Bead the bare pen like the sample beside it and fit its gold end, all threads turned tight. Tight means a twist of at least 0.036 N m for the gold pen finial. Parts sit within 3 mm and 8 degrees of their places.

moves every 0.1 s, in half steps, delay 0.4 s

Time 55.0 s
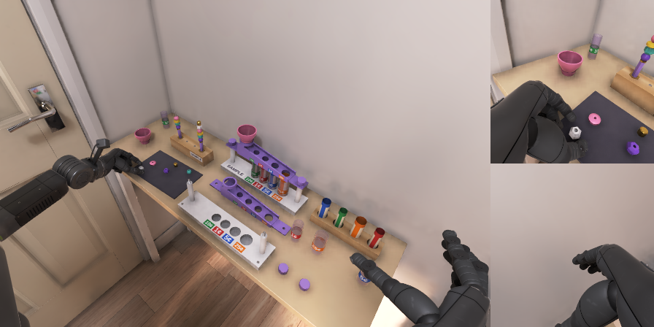C543 R553583298497529596596476511096t515488623i521606624m504606625r487607622l472604602e498619193 L416662418565570528539500408016t515475625i515431626m507457573r490460566l478461560e359623312

hold
Lt499493500i500507500
Li500504500
Li500504500
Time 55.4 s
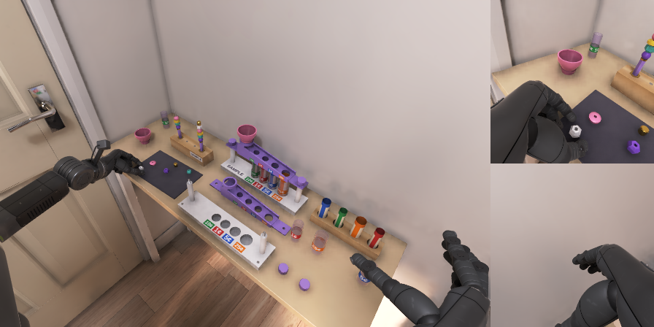C543 R553583298496529596596476511096t515488623i521606624m504606625r487607622l472604602e498619193 L416662418565570528539500408016t516475625i515432625m507456574r490460566l478461560e359623312

Lt500494499i501506500
Lt499494499
hold
Lt499497499i500503499
Lt500496498i501505498m500500498r500499498l501500498
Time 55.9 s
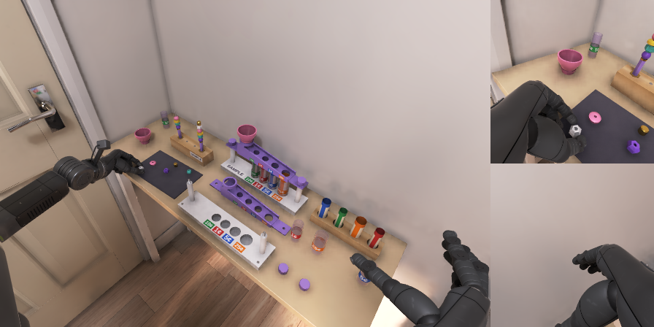C543 R553583298496529596596476511096t515488623i521606624m504606625r487607622l472604602e498619193 L416662417565570528539500408007t516469625i515437625m507456574r490460566l478461560e359623312

Lt500494498i501507498m500500497r500500497
L501494501l501500497
L501486501t500494499i500505499m500500497r500500497
L503478503
